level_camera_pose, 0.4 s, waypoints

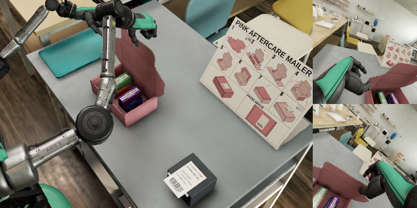R -46 772 906, 7 99 7, 77 -10 63, 18, tips 15 23 125, 15 70 126, 6 43 75, -10 40 66, -21 39 60. L -200 875 1082, 61 54 -58, -68 -1 -73, 16, tips 15 -25 124, 16 -67 125, 6 -44 74, -10 -40 66, -21 -39 59. Base. Camera 1895, 0 78 63, 100 0 0
R488693477507599507577490563018t500500500i500500500m500500500r500500500l500500500 L450719521561554442432499427016t500500500i500500500m500500500r500500500l500500500 B500500500

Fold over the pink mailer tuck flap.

R489698477507600507576490564008t500507500i500493500m500500499r500500501l501500499 L450719521561554442432499427018t500502501i500497500m501500500r500500501l501500500
